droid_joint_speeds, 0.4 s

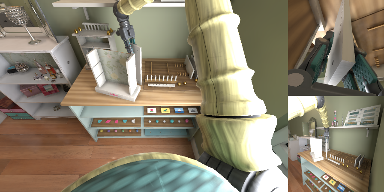R joints 132 15 20 70 -29 -87 -7, 847 -277 251, -31 -12 -94, 36 -93 0, 20. Torso joints 515. Base. Camera 123 -34 614, 63 -29 -73, -42 -91 0

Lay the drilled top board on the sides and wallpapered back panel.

[0.34, 0.28, 0.02, 0.58, -0.16, 0.83, 0.17, 0.82, 0.002, 0.000, 0.000, -0.002]
